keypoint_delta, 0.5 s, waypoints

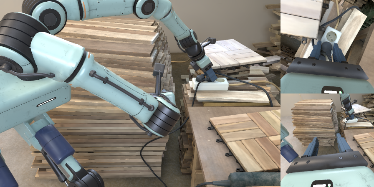R 30 434 758, -5 33 94, 99 -10 9, 60. L 310 619 1270, 54 82 18, 30 1 -95, 40. Camera 1112, 0 49 87, 100 0 0

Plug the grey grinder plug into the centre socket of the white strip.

R500500500 L500495500501499499500500499
